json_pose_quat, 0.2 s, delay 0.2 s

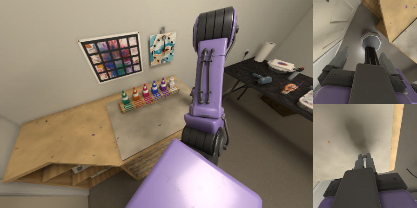R 191 -621 931, 0 0 -100, -40 -92 0, 12. L 360 200 1230, 0 0 -100, 0 -100 0, 94. Base. Head -52 48. Camera 98 -63 1479, 41 -52 -75, -79 -62 0
{"right": {"position": [0.191, -0.621, 0.931], "rotation": [0.001, 0.979, -0.206, 0.000], "gripper": 0.012}, "left": {"position": [0.360, 0.200, 1.230], "rotation": [0.001, -1.000, 0.000, 0.000], "gripper": 0.094}, "base": [0.000, 0.000, 0.000], "head": [-0.907, 0.846]}

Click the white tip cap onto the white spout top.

{"right": {"position": [0.279, -0.638, 0.996], "rotation": [0.001, 0.979, -0.206, 0.001], "gripper": 0.000}, "left": {"position": [0.360, 0.201, 1.229], "rotation": [0.000, -1.000, 0.000, 0.000]}}
